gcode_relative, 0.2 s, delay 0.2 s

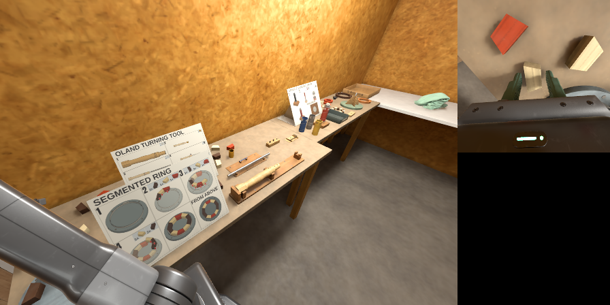R 547 283 26, 0 0 -100, -35 -94 0, 44. Base. Camera -99 -51 689, 63 -49 -60, -61 -79 0

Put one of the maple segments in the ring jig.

G91 G1 X0.4 Y0.1 Z0.6 A-0.2 B0.2 C0.0 S0.2
